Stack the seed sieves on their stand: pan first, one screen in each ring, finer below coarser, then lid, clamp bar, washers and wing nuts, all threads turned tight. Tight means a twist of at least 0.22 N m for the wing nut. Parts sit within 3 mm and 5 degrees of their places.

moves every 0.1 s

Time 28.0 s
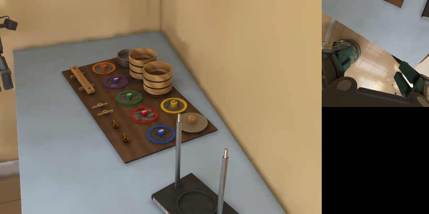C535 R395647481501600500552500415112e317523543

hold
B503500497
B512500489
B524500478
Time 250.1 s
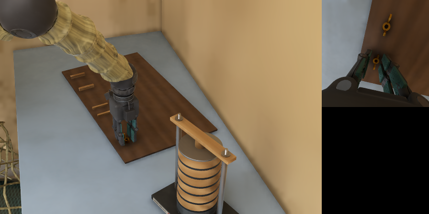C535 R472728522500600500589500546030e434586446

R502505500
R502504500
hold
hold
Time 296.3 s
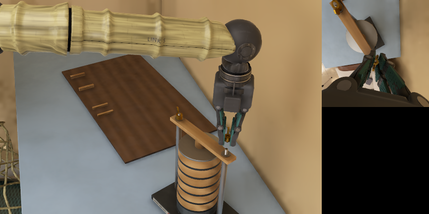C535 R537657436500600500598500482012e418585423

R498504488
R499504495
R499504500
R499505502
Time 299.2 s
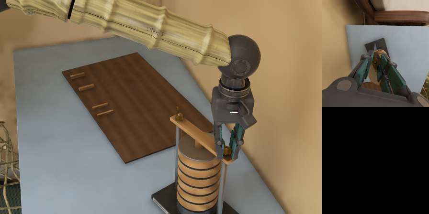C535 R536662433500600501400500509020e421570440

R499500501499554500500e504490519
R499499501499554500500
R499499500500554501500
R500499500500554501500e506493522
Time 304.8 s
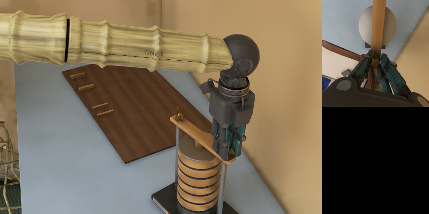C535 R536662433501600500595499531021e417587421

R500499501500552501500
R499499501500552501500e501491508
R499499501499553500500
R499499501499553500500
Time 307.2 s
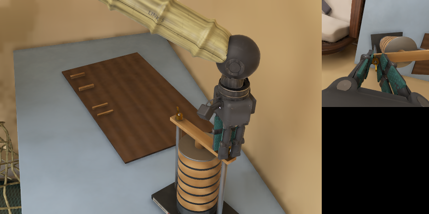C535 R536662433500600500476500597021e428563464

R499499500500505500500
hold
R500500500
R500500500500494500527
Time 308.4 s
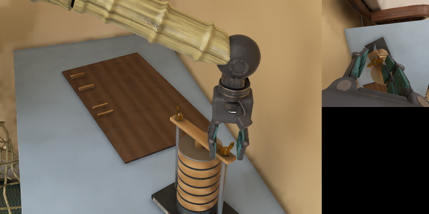C535 R536662433500600500400500501048e423567448

R499499501501447500500
R499500500501447500500e495512478
R500500500500447499500
R500499500500447499500
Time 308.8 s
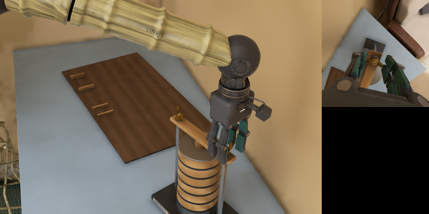C535 R536663433500600500430500429048e421571439

R500498502500447500500
R500499502501447500500e497513483
R500500501501447500500
R499500500500447499500
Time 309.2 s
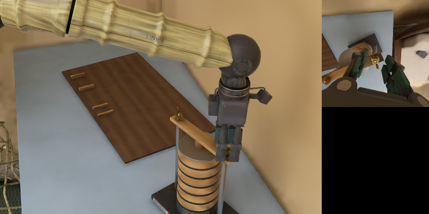C535 R536662433500600500503500400048e420576432

R500499501500447499500e497512485
R499499502500447500500
R499500500500447500500
R500500500501447500500e498513488
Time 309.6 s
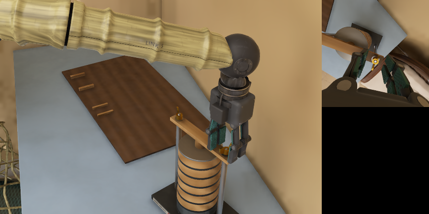C535 R536662433500600500574500432048e419580427

R500499501501447500500
R500499501500447499500
R500499501500447499500e498511490
R499499501500447500500
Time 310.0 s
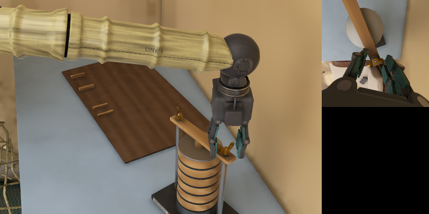C535 R536662433500600500600500506048e418585422

R500500500500447500500
R500499501500447500500e499511492
R499499501500447500500
R499499501501447499500
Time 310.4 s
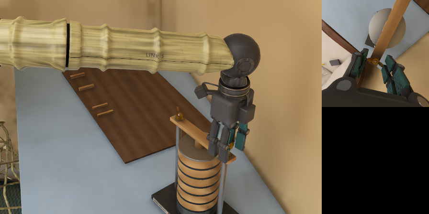C535 R536662433500600500565500576048e418590419

R500499501501447499500
R500500501500459500500
R500500501500480500500e501506498
hold
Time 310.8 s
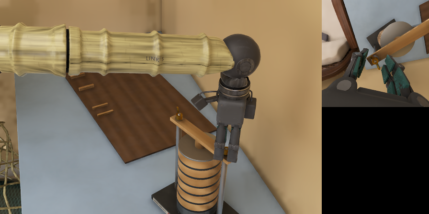C535 R536663433500600500522500597048e417593418

R499499500
R499499501500500500472
hold
R500499501
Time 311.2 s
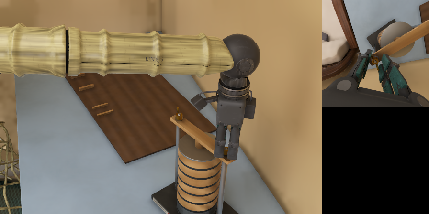C535 R536662433500600500522500597023e417593417

hold
hold
hold
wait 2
R499499501500522500500
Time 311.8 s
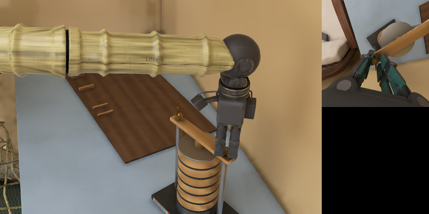C535 R536662433500600501522500597020e417593418

R499499501499544500500
R500499501499552501500e501481513
R500499501500553501500
R500499500500553500500
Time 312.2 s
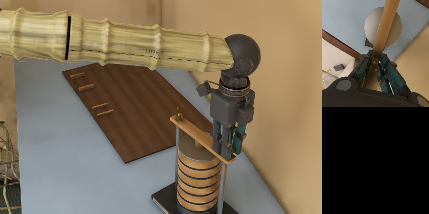C535 R536662433500600500587500550020e418587422

R499500500499553500500
R499499500499553500500e501489509
R499499501500552501500
R499499501500553500500
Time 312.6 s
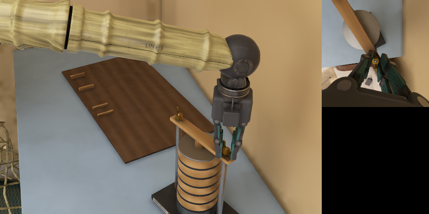C535 R536662433500600501596500473020e418582426

R500499501499554500500e502488511
R500499501499555501500
R500500501500555501500
R500500501500555500500
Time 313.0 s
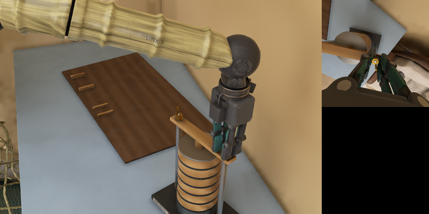C535 R536663433500600500546500411020e420576431

R499499500499555500500e502489514
R499499500499556501500
R499499500500556501500
R500499500500555500500
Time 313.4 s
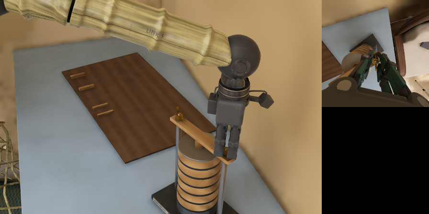C535 R536662433500600500464500407020e421571438

R500499500499555500500e504489519
R499499500499555501500
R499500500499555501500
R499500500499555500500e505491521
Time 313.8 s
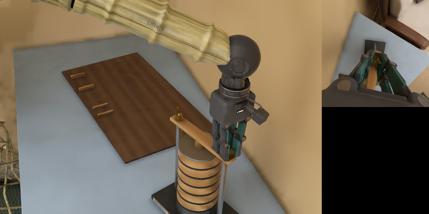C535 R536662433500600500407500463020e423567448

R499499501500555500500
R499499500500555500500
R500499500499555501500
R500499501499555501500e507496524
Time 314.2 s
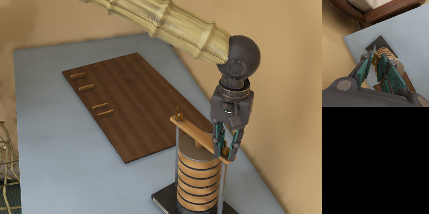C535 R536662433500600500410499544020e426564458

R500499501499555500500
R499500500500556500500
R500500500500555500500
R500500500499540500500
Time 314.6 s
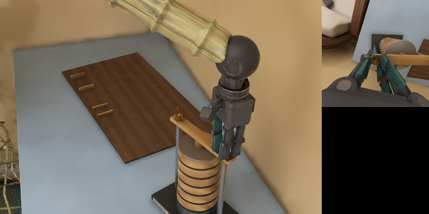C535 R536662433500600501469499595020e430563469

R500500500499518500500
hold
hold
R500499500500489500528
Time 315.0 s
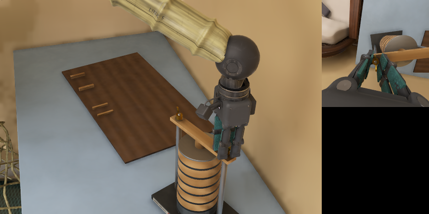C535 R536662433500600500476500597020e430563471

R499499500500476500500e496501485
R499499500500462500500
R500499500500452500500
R500499501500448500500
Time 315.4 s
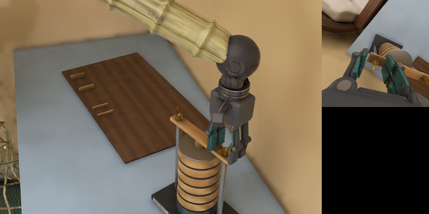C535 R536662433500600500425500566048e428563464

R500500502501447500500e493504473
R500500501501447500500
R500499500501447499500
R499499501500447499500
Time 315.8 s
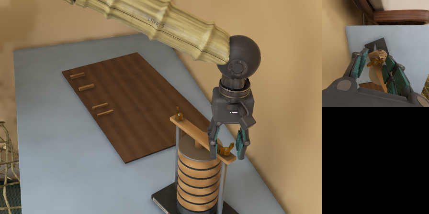C535 R536662433500600500400500502048e425565453

R499499501500447500500e493508476
R499499501500447500500
R500500500501447500500
R500500501501447500500
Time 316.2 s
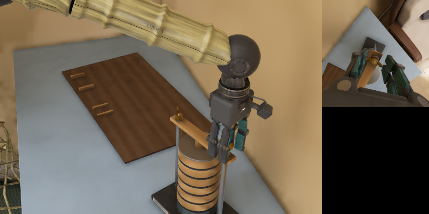C535 R536662433499600500437500422048e422568444

R500499501501447499500e495511479
R500499501500447499500
R499499501500447500500
R500500501500447500500e497512482
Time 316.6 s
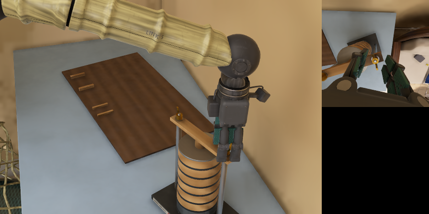C535 R536662433500600500512500401048e420573436

R500499501501447499500
R499499500501447499500
R499500501500447500500
R500500502500447500500e498514487
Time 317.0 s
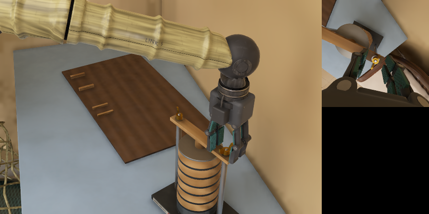C535 R536662433500600500580500440048e419578429

R500499502500447500500
R500499500500447499500
R500499500500447499500
R500499501501447500500e499513489
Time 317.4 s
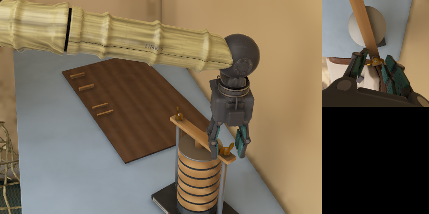C535 R536662433500600500599500516048e418583425

R499499501501447500500
R499500500500447500500
R500499501500447499500e499511492
R500499502500447499500
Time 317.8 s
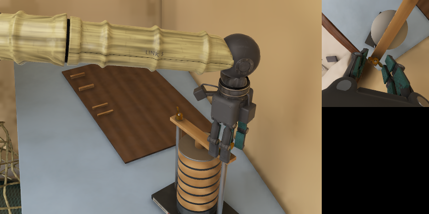C535 R536662433500600500565500576048e418588421

R499500501500450500500
R500500500500469500500
R500499501500489500500
hold
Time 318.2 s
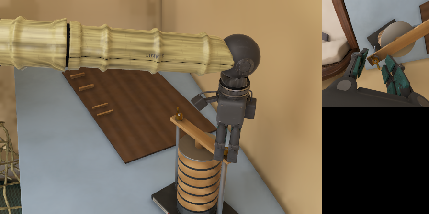C535 R536662433500600500522500597048e418590419

R499499501500500500472
hold
hold
hold
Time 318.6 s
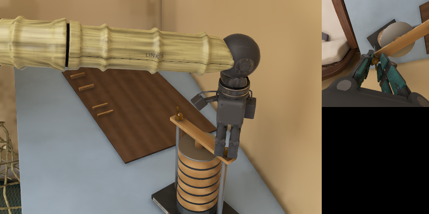C535 R536662433500600500522500597021e418590419

hold
hold
R500499500500522500500e500499501
R500499500500544500500
R499499501500552500500
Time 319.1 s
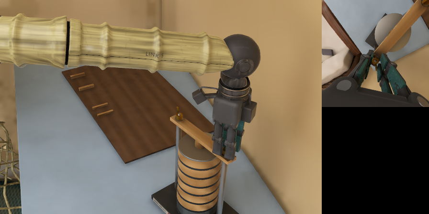C535 R536662433500600500560500580021e418589420

R499499501500553500500e500490506
R499499501499553501500
R500499501499553501500
R500499501500553500500e501490507
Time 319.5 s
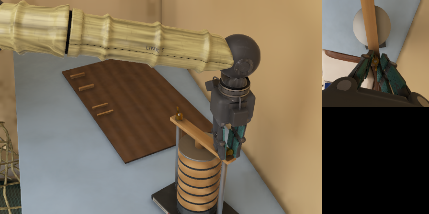C535 R536662433500600500599500512021e418584424

R499499501500552500500
R499500500500553500500
R500500500499555501500e501489512
R500499501499555501500
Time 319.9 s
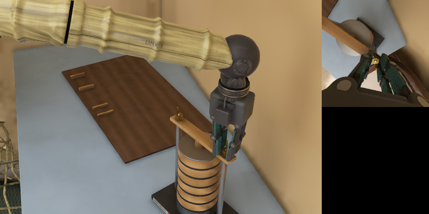C535 R536663433500600500577500437021e419579428

R500499501499555500500
R500499501499555500500e502488513
R499499500500555500500
R499499500500555501500
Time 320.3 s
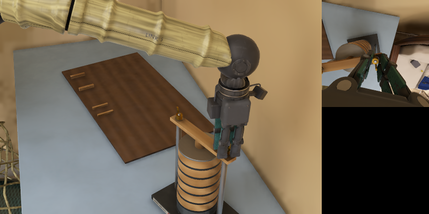C535 R536662433500600500516500401021e420574434

R499499500500555501500
R500499501499555500500e504490518
R500499500499556500500
R499500500500556501500
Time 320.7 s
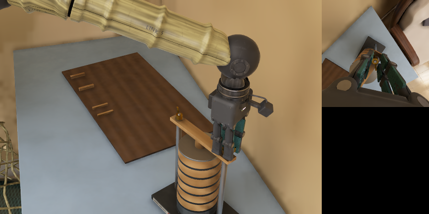C535 R536662433500600500429500429021e422569442

R500500500500555501500
R499500500499555501500e505491521
R499499500499555500500
R499499500499555500500
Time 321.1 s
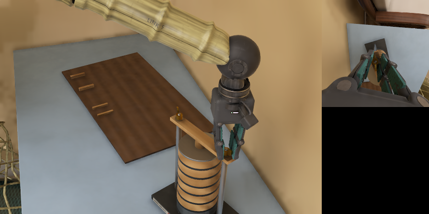C535 R536663433500600500400500504021e424565451

R499499501499555501500
R499499501500555501500e507496523
R499499500500555500500
R499499500499555500500
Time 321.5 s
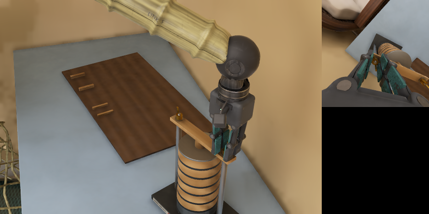C535 R536662433500600501436499577021e427563462

R500499500499555501500e508500526
R501500501499541500500
R500500500499518500500
R499500499500504500500
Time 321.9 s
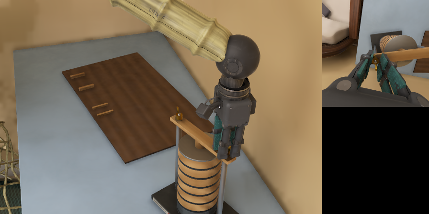C535 R536662433500600500478500598021e430563470

hold
hold
R500499500500498500527
R500499500500488500500
